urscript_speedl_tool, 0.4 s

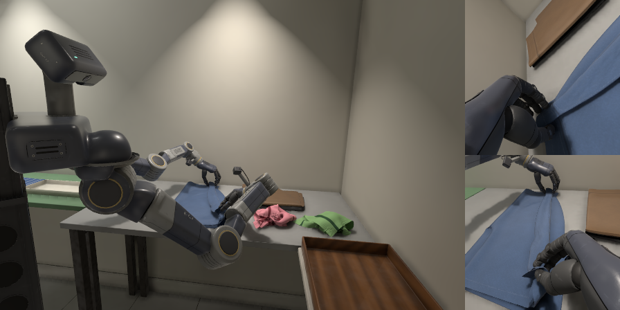R -30 421 963, -69 72 3, 5 0 100, 0, tips 15 44 122, 23 58 126, 4 57 126, -12 50 122, -28 52 109. L -106 452 1366, 13 98 14, -99 13 1, 27, tips 15 -26 125, 21 -68 126, 4 -69 125, -13 -68 122, -27 -71 110. Base. Camera 1259, 0 21 98, 100 -2 0

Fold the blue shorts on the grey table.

speedl(in_tool([0.000, 0.000, 0.000, 0.00, 0.00, 0.00]), a=5) # right
rq_move(255) # right
set_thumb([0.000, 0.000, 0.000]) # right
set_index([0.000, 0.000, 0.000]) # right
set_middle([0.000, 0.000, 0.000]) # right
set_ring([0.000, 0.000, 0.000]) # right
set_little([0.000, 0.000, 0.000]) # right
speedl(in_tool([-0.001, -0.010, 0.000, 0.00, 0.00, 0.00]), a=5) # left
rq_move(255) # left
set_thumb([0.009, -0.079, -0.031]) # left
set_index([-0.003, 0.042, -0.013]) # left
set_middle([0.000, 0.020, -0.007]) # left
set_ring([0.000, 0.013, 0.000]) # left
set_little([0.000, 0.015, 0.000]) # left
set_base([0.000, 0.000, 0.000])
